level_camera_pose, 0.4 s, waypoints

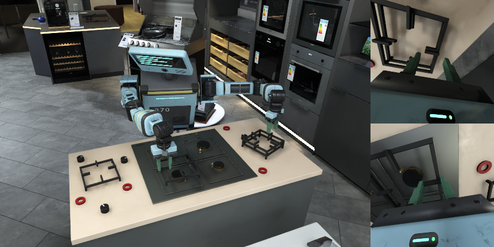R -100 845 1081, -1 100 0, -94 -1 -35, 40. L 501 841 1428, 0 100 0, 76 0 65, 57. Base. Camera 1812, 0 49 87, 100 0 0
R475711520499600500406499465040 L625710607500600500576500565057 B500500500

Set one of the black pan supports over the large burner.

R475713521500600500406500465027
